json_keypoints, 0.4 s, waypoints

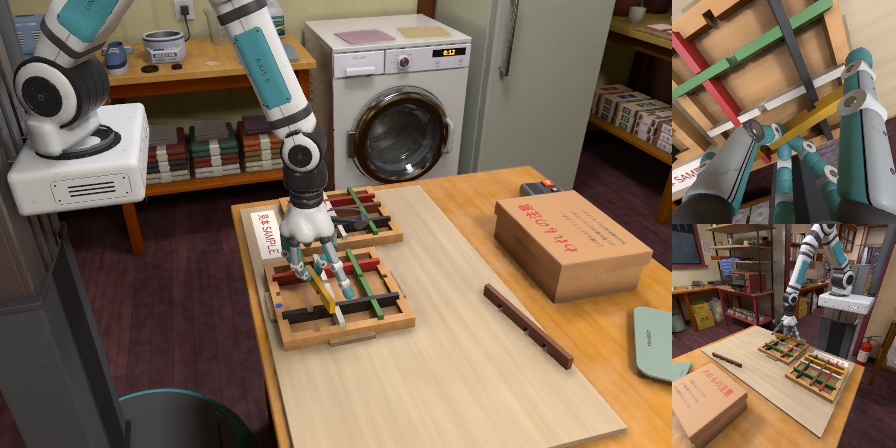R 440 -171 91, 0 -2 -100, -99 -16 0, 6, tips 0 -11 146, 100 -33 140, 6 9 147, -6 9 146, -96 -31 143. Base. Camera 277 -1018 710, 21 83 -51, 97 -25 -1
{"arm": {"points": [439.1, -168.5, 210.9, 452.4, -168.7, 90.9, 426.7, -173.0, 90.9], "thumb": [0.0, -10.9, 146.4], "index": [100.0, -32.8, 139.9], "middle": [6.0, 9.2, 146.7], "ring": [-6.2, 9.4, 145.9], "little": [-95.8, -31.2, 142.5]}, "base": [0.0, 0.0, 0.000]}

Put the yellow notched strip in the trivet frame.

{"arm": {"points": [423.7, -178.7, 207.3, 440.1, -181.5, 87.4, 407.4, -181.9, 87.3], "thumb": [0.0, 16.6, 125.9], "index": [100.6, -32.7, 139.8], "middle": [-6.6, -13.7, 128.7], "ring": [6.7, -10.4, 129.2], "little": [-95.5, -31.1, 142.7]}, "base": [0.1, 0.0, 0.000]}
